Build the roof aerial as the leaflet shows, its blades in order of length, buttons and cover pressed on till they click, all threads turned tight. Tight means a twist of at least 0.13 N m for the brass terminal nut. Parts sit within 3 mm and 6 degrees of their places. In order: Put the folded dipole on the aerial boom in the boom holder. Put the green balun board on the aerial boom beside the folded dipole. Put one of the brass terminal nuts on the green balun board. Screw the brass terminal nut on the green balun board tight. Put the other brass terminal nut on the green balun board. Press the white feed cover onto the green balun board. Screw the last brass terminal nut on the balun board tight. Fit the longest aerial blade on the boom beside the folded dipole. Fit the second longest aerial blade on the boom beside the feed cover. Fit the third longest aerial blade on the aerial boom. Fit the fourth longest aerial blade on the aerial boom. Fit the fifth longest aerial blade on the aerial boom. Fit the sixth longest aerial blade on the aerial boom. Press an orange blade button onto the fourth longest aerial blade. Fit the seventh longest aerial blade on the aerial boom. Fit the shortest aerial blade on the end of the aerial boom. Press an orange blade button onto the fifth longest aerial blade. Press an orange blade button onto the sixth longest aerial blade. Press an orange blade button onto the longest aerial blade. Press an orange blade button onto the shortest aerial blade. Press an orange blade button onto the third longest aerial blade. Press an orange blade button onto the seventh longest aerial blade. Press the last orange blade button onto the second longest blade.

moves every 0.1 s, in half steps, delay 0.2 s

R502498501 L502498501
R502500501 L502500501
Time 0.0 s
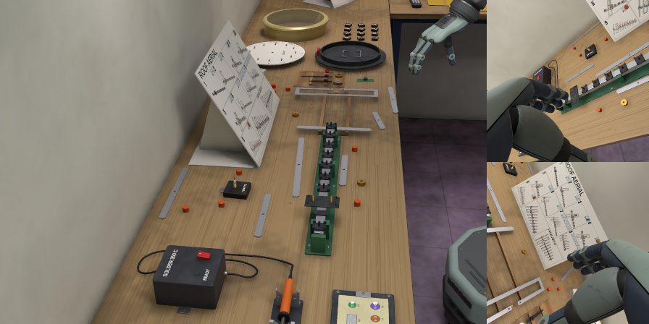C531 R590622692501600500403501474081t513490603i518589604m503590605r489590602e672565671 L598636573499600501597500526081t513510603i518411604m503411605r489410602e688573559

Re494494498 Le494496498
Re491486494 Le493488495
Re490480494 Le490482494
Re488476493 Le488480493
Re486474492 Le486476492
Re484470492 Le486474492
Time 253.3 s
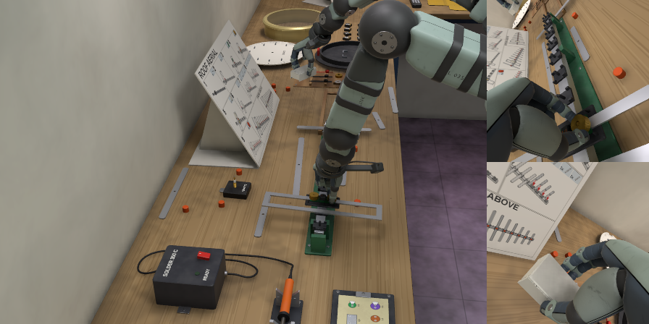C531 R537683684500600500434500575032t513516605i520561605m505561605r491536547e601593631 L537696534499600501505501400005t514473604i513449605m505463554r491464547e552585485

L508498497499532497500
L510498497499532497500t501470484m500499499
L510498497500532500500
L510498495500532500500
L512498496501532498500
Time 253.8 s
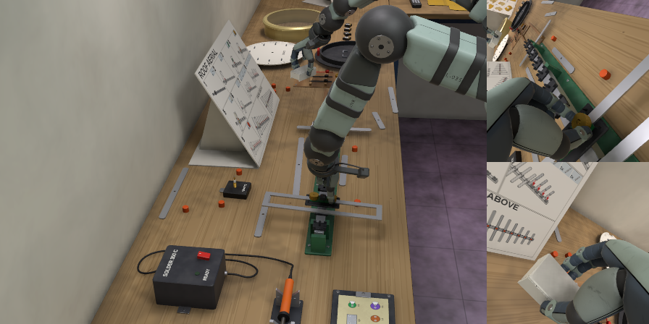C531 R537683684500600500434500575032t513516605i520561605m505561605r491536547e601592631 L537696534499600500477500403005t518473603i513449605m505463553r491464547e552587486

L512498496499530497500t497471486
L512498496499522497500
hold
hold
L510498495500498500500t497477490i505524488
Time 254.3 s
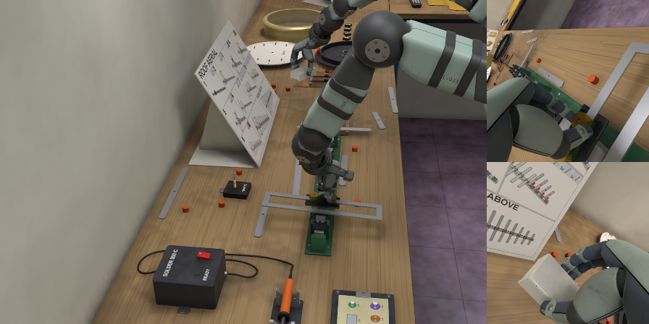C531 R536683684500600500434500575032t513516605i520561605m505561605r491536547e601592631 L536696535499600501454500411005t519472603i513448605m505462553r491464547e551590488

L509498495500494500500t498492497i501509497
L509498495498492499500t500501500i500499500
L509498495499486497500
L503498497500464500500
L501500498500440500500t501500500i500500499
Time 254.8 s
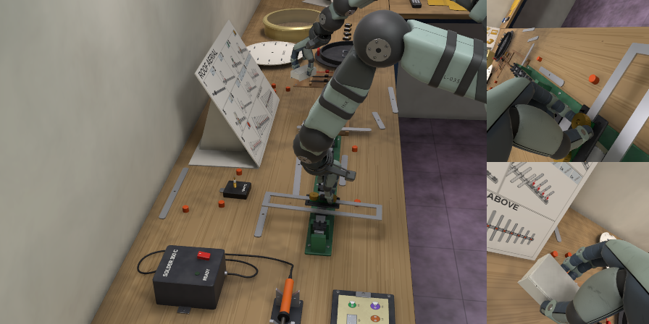C531 R537683684500600500434500575032t513516605i520561605m505561605r491536547e601592631 L537696534499600501456500410006t519473603i513447605m505462553r491464547e552590488

L501500498500422500500t501502500i500498500
L501498496500418500500t501502499i500497500
L503498497502448501500t501502499
L503498497502482501500i501500500
L501500498i500501500
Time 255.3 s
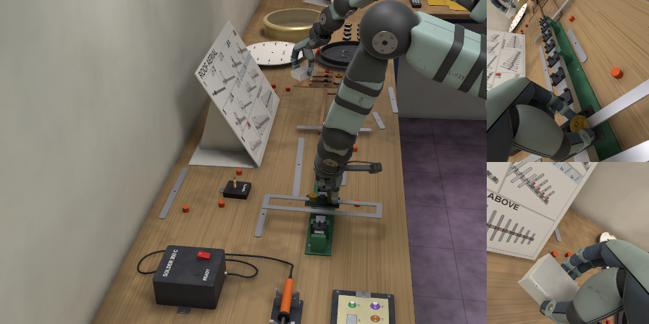C531 R537683684500600500434500575032t513516605i520561605m505561605r491536547e601593631 L537695534500600500512500401011t518477604i513444605m505462553r491464547e553585485

hold
hold
hold
Lt493501502i500501501m500502510r500502508
Lt493499502i500503501
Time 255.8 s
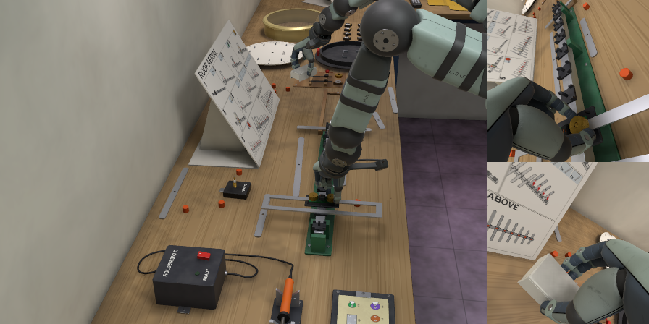C531 R537683684500600500434500575032t513516605i520561605m505561605r491536547e601593631 L537695534500600501520501402012t520477603i513444605m505462553r491464547e553584485

Li500504500
Lt497496500i500506500
Lt499494500i500502500
hold
Lt501487496i502515495m500500499r500500499
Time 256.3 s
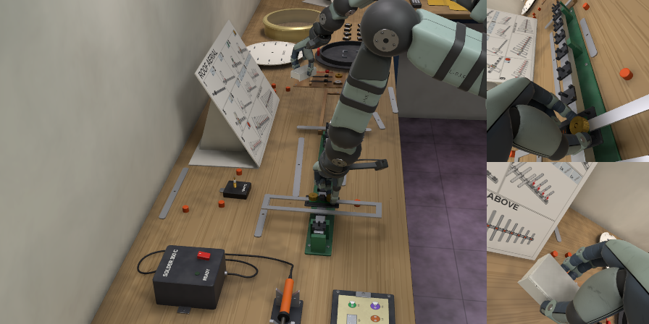C531 R537683684500600500434500575032t513516605i520561605m505561605r491536547e601593631 L537695534500600501520501402008t512476605i513447606m505464562r491466555e553584485

Rt501527492 Lt503475489i505528487m500500497r500500498
Lt505466482i508536479
Lm500500497r500500498
Lt504469485i506533482m500500497r500500498
Lt503476490i505526488r500500498
Lt502484495i503519493m500500497r500500498
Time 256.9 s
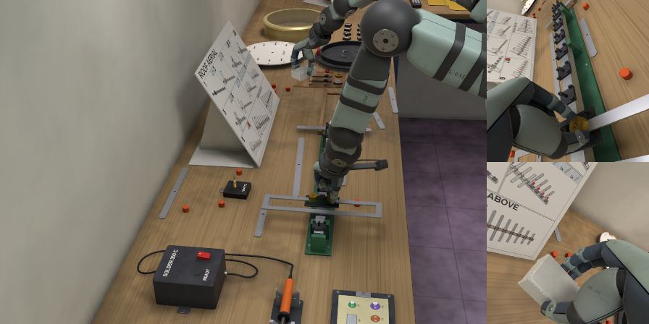C531 R537683684500600500434500575032t512516605i520561605m505561606r491536547e601593631 L537695534499600501520501402005t513473604i513448606m505464559r491466553e553584485

Lr500500498
Lm500500497r500499498
Lt502483494r500499498
hold
Lm500499498r500499498
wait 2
Rt503526492 L501500496500512500500
L503500497500526500500
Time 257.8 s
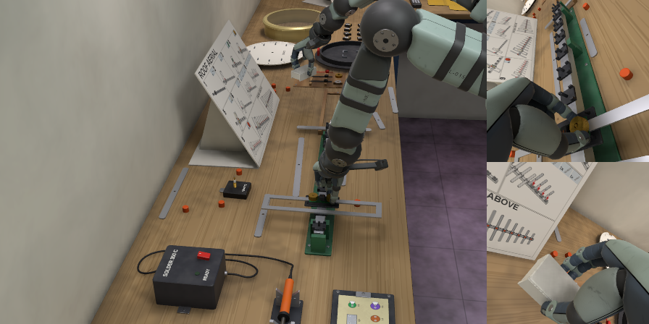C531 R537683684500600500434500575032t512516605i520561605m505561606r491536547e601593631 L537695534499600501520501402006t513474605i513448606m505463553r491465548e553584485

L503498497499530502500
L503498499500530500500
L503500499500532500500t500481493i504521492r500499499
L503500497500532500500t500478491i505524489
L503498497500530500500t499474489i505527487
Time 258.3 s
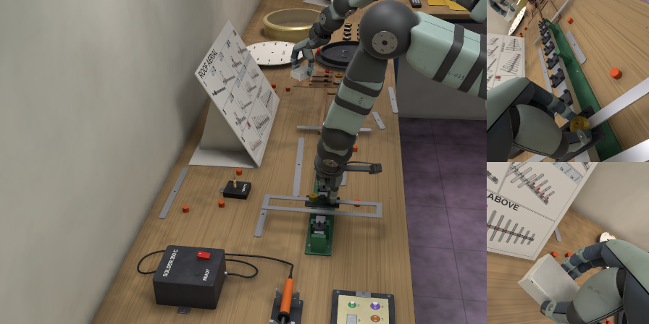C531 R537683684500600500434500575032t513516605i520561605m505561606r491536547e601593631 L537695534499600501500501400007t515474605i513448606m505463553r491464547e552585485

L505498498500530500500t499472487i506530484
L505498498500532500500t501469485i507532482
L507498498500532500500t501467483i508535479
L507498498498532499500
L508498497499530497500
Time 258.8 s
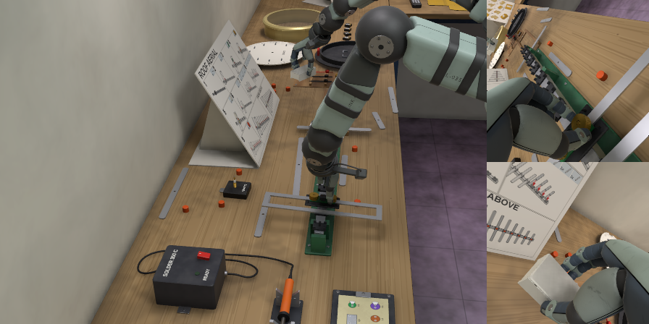C531 R536683684500600500434500575032t513516605i520561605m505561606r491536547e601593631 L537695534499600501471500404005t516473604i513449606m505463553r491463546e552588487

L508498497501518498500t498467483
hold
hold
L503498497500500500500
Lt495468483
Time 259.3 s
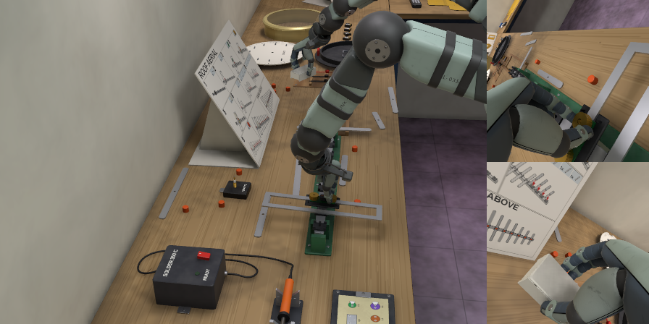C531 R537683684500600500434500575032t513516605i520561605m505561606r491536547e601592631 L536695535499600501453500412004t519473604i513449606m505463553r491463546e551590488

hold
hold
L509498495500498500500t499474487i506530483
L511498494499494497500t499488496i502514495
L511500494499492497500t501500500i500501500
L510500495498486499500t501500500i500500499
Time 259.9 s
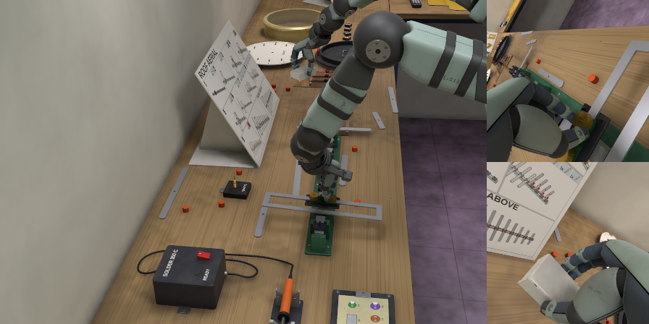C531 R537683684500600500434500575032t513516605i520561605m505561606r491536547e601592631 L536695535498600501454500411002t514471604i513450605m505463553r491463546e551590488

L509500495500462500500t501500500i500500499
L506500496501438498500t501500499
L506498496501420498500t502501499i500499500
L503498497500416500500t502504500i500496500m500500502r500501502
L503498499500444500500t501505500i500495500m500500503r500501504
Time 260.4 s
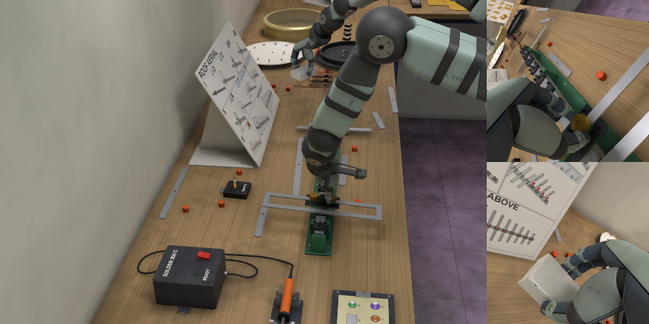C531 R537683684500600500434500575032t513516605i520561605m505561606r491536547e601592631 L537696534499600500480500402008t513475604i513446605m505463553r491463546e552587486

Lr500501504
Li500499500m500501506r500501505
Lt499502501m500501506r500501504
Lt499500501m500500505r500501504
Lt499499500m500500502
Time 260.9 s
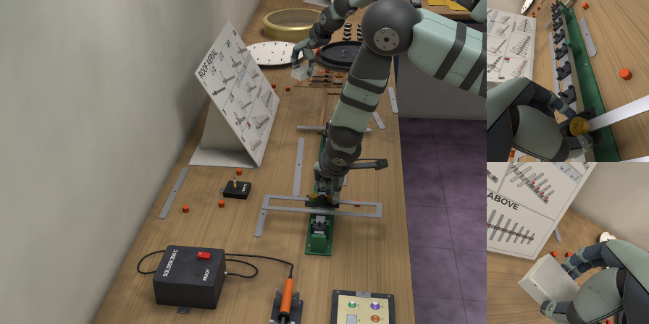C531 R537683684500600500434500575032t513516605i520561605m505561606r491536547e601593631 L537695534500600500520500402015t514480604i513441606m505463557r491465551e553584485

Li500501500m500500502
Lt500496500i500505500
Lt500495500i500506500
Li500506500
Lt500495500i501506500
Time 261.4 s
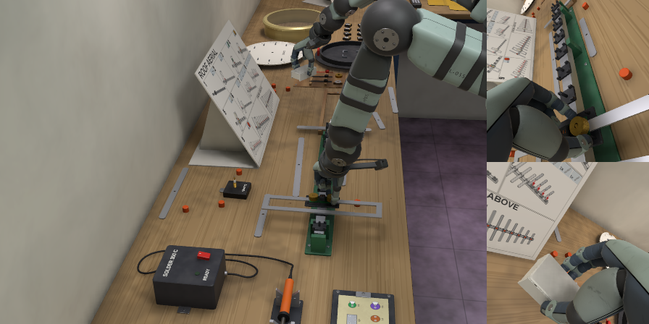C531 R537683684500600500434500575032t513516605i520561605m505561606r491536547e601593631 L537695534500600500520500402013t513479604i513443606m506464562r491466555e553584485

Rt504526492 Lt500494498i501508497
Lt502480493i504521491m500500498r500500498
Lt504469485i506531483m500500497
Lt504466483i505532481r500500498
Li504533480m500500497r500500498
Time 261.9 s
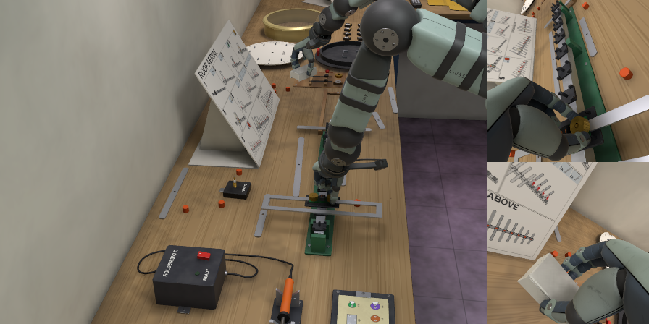C531 R537683684500600500434500575032t514516605i520561605m505561606r491536547e601593631 L537696534500600500520500402006t513475604i516449605m506464561r491466554e553584485

Lt504467483m500500497r500500498
Lt505467483i506533481r500500498
Rt501526492 Lm500500497r500500498
hold
Lm500500497r500499498
hold
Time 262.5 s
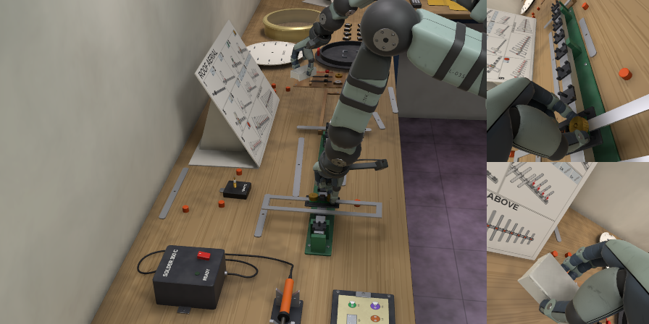C531 R537683684500600500434500575032t515516605i520561605m505561606r491536547e601593631 L537696534500600500520500402005t512474604i514449605m506464557r491466551e553584485

hold
Lm500499499r500499498
hold
L501498498
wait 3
L501498498499512502500
Rt500526492 L501498498499524502500
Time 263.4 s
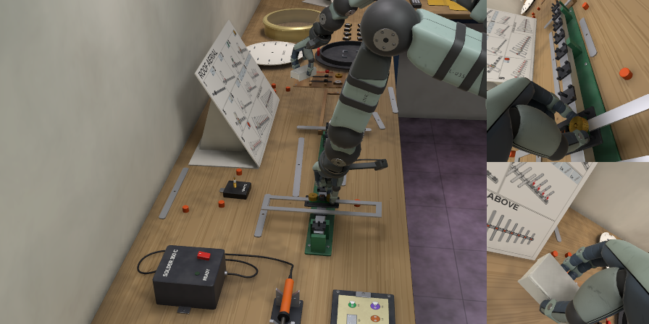C531 R537683684500600500434500575032t514516605i520561605m505561606r491536547e601593631 L537695534500600500520500402006t512474604i513449605m506463553r491464547e553584485

L501498498500530500500
L503498499500532500500
L503498499500532500500
L503498499500530500500
L503498497500530500500
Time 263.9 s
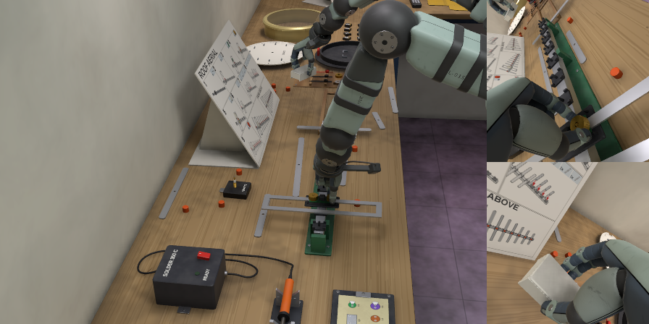C531 R537683684500600500434500575032t512516604i520561605m505561606r491536547e601593631 L537695534499600500499500400006t516474604i513449605m506463553r491464547e553585486

L503498497500532500500
L503498497500532500500
L505498498501532498500t496469484
L506498496501530498500
L508498497500528500500
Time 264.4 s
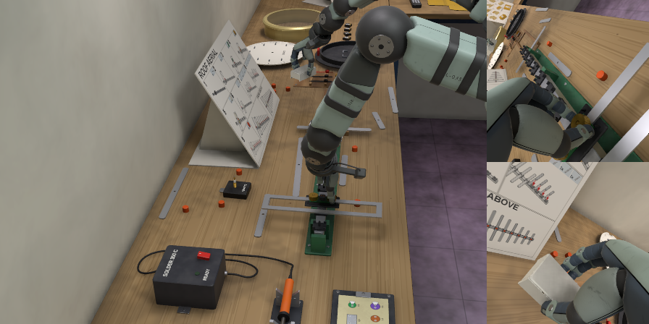C531 R537683684500600500434500575032t512516604i520561605m505561606r491536547e601593631 L536695535499600500470500405005t520473604i513449605m506463553r491464547e552588487

L508498497500518500500
hold
Lt495469484i507533480
Rt503526492
L503498497500500500500
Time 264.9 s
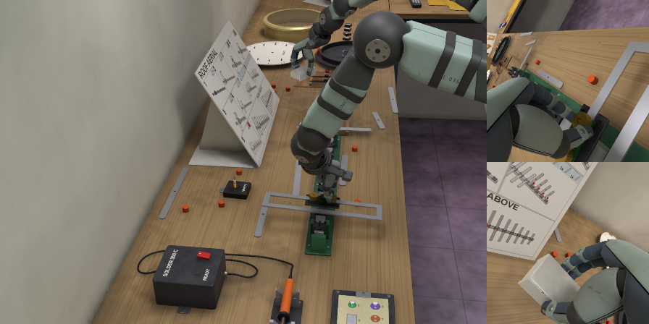C531 R537683684500600500434500575032t512516604i520561605m505561606r491536547e601592631 L536696535499600501453500412004t519472604i513449605m506463553r491464547e551590489

hold
hold
Lt499471485i507532480
Lt498475488i506529484
Lt499489496i503513495
Lt500501500i500499500
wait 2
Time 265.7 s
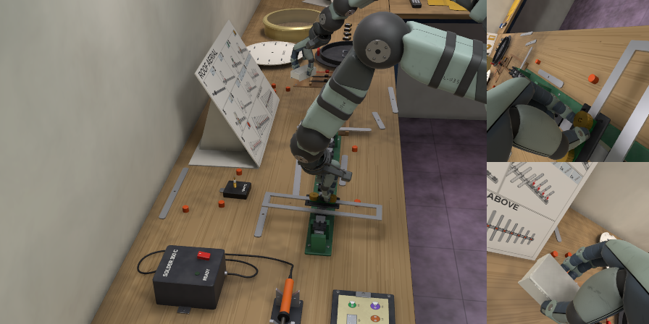C531 R537683684500600500434500575032t513516604i520561605m505561606r491536547e601592631 L536695535498600501453500412004t515472604i514449605m506463553r491464547e551591489

Lt500500499i500501500
Lt500501499i500499499
Lt500504500i500496499m500500502r500501502
Lt499505501i500495500r500501504
Lt499505501m500501506r500502505
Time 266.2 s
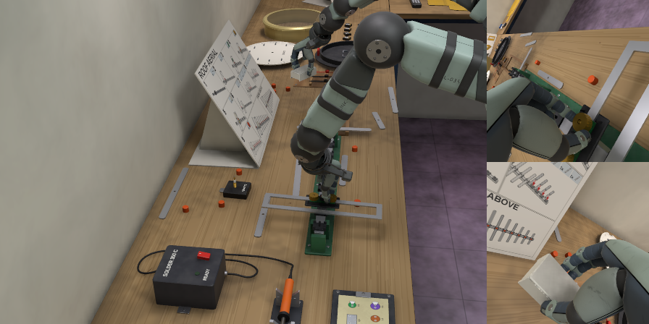C531 R537683684500600500434500575032t513516604i520561605m505561606r491536547e601593631 L536695535499600501452500412008t514475603i513446605m506463553r491464547e551591489

Lt499502501m500500505r500501505
Lm500500505r500501504
Lt499499500m499500504
Li500501500r500500502
hold
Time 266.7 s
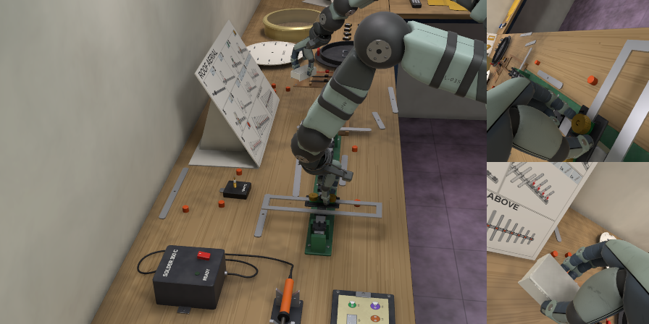C531 R537683684500600500434500575032t513516604i520561605m505561606r491536547e601593631 L537695535499600501453500412015t513480605i513442605m506463560r491466554e551591489

R501496496
R502492484500494500500 L503484497
R502488468500486500500 L505466498
R503488448500478500500 L504448495
R504490431500472500500 L501436487
R501494410501462498500 L493440458
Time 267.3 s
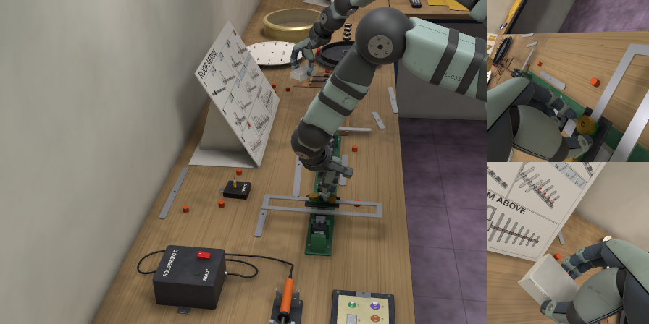C531 R536682681500600500431500572032t513516604i520561605m505561606r491536547e602590631 L537692535499600501453500412014t512479604i513442605m505464562r491466555e552588488

R501496395501456498500 L485454423498500499500
R499498383500452500500 L481476407
R499498377500448500500 L481492407
R499498373501446498500 L485502419
R500498375501448498500 L489508435
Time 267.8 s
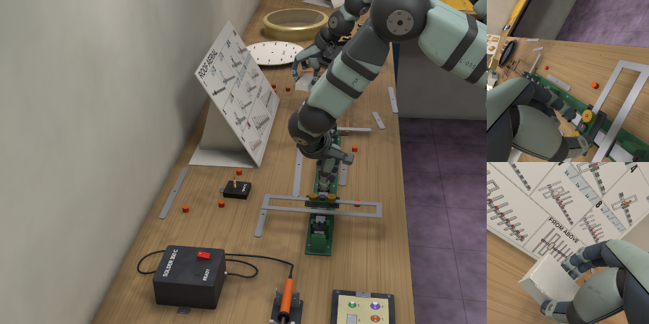C531 R536681656500600500410500543032t513516604i520561605m505561606r491536547e606581629 L534679521499600500453499412014t512479604i513442605m505464562r491466555e555577479

R500498375500448500500e487488484 L492514454
R500500373500446500500e481492482 L495516474
R500500375499446497500e472494474 L498512488
R499500373499446497500e466494467
R499498373500448500500e463496464
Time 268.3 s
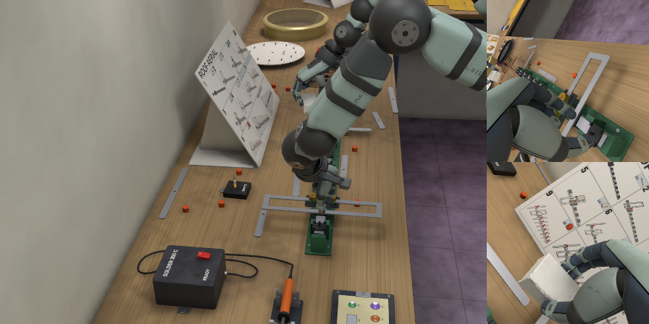C531 R535681622500600502400501494032t513516604i520561605m505561606r491536547e603576624 L531682506499600500453500412014t512479604i513442605m505464562r491466555e553579472

R500496373500448500500e460498460
R500498375501448498500
R500498373501446498500 L503500499
R500500373499446497500
R500498375498448499500
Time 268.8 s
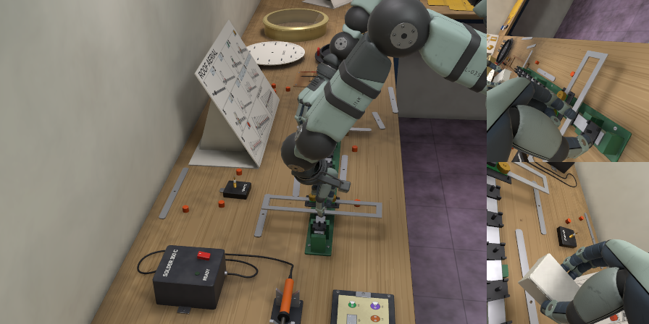C531 R535681592501600502413502451032t513516604i520561605m505561606r491536547e593574613 L530683505499600500453499412014t512479604i513442605m505464562r491466555e553579471

R499498377500448500500
R499500377500448500500
R500504386500452500500
R501508399500458500500
R501516421498466499500
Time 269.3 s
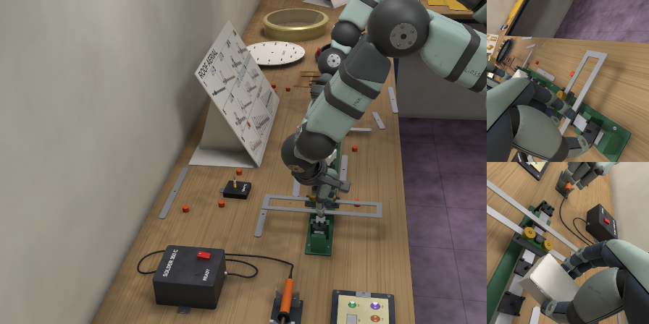C531 R534681554501600503452503412032t513516604i520561605m505561606r491536547e581576596 L530683505499600500453499412014t512479604i513442605m505464562r491466555e553579472

R502524441498472499500
R501526464500482500500
R501524481500492500500
R502514494
hold
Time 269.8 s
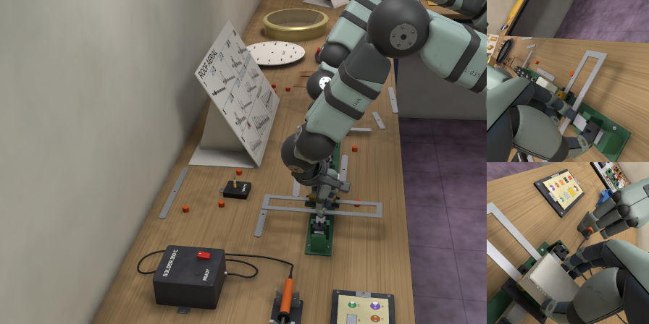C531 R534686534501600503480503402032t513516604i520561605m505561606r491536547e574583583 L530683505499600500453499412014t512479604i513442605m505464562r491466555e553579472

hold
R502500501
R502500501
R502498501500498500500
hold
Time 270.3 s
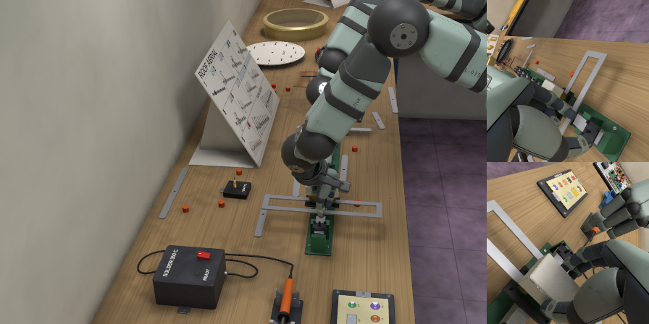C531 R534688533501600503481503402032t513516604i520561605m505561606r491536547e573585582 L530683505499600500453499412014t512479604i513442605m505464562r491466555e553579472

L503498503
hold
hold
hold
R502500501
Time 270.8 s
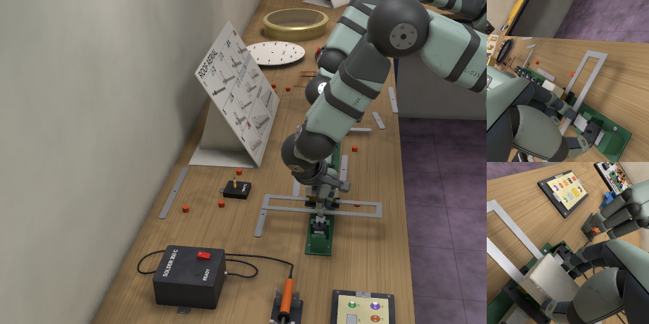C531 R534688533501600503482503402032t513516604i520561605m505561606r491536547e573585582 L530683505499600500453499412014t512479604i513442605m505464562r491466555e553579472

R504504501
R504506501502502501500
R504506501t504526492
R504506501
R503508503503500499500
R503508503
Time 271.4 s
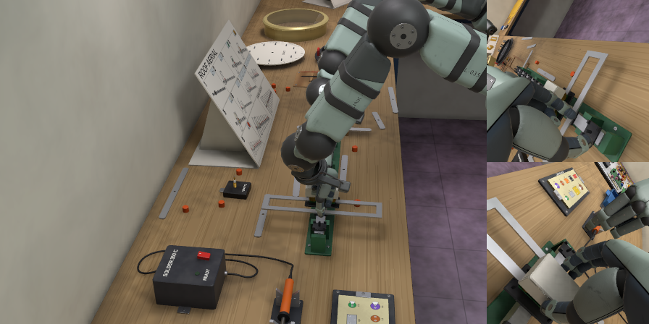C531 R534689534501600504481504402032t513516604i520561605m505561606r491536547e573586582 L530683505499600500453499412014t512479604i513442605m505464562r491466555e553579472

R504508501
R504508500
R503508499
R502508501t501526492
R502510501
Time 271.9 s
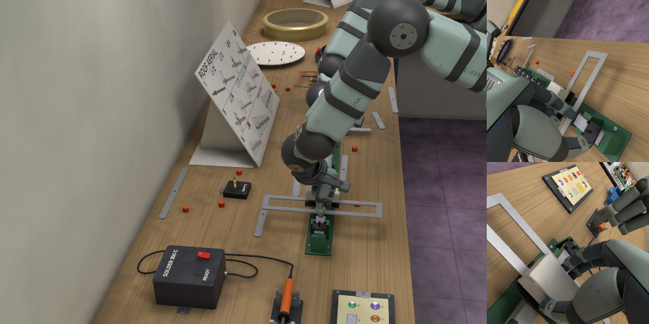C531 R534692534501600505481505402032t515516605i520561605m505561606r491536547e572587581 L530683505499600500453499412014t512479604i513442605m505464562r491466555e553579472

R502510501
R502510501
R504508501
R504504501
R502498501
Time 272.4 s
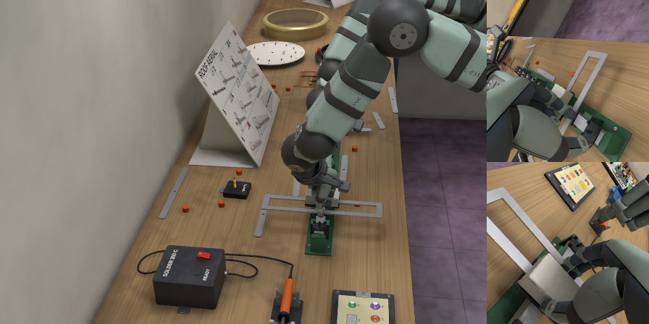C531 R534695534501600505481505402032t514516604i520561605m505561605r491536547e571590581 L530683505499600500453499412014t512479604i513442605m505464562r491466555e553579472

hold
hold
hold
R504500501
hold
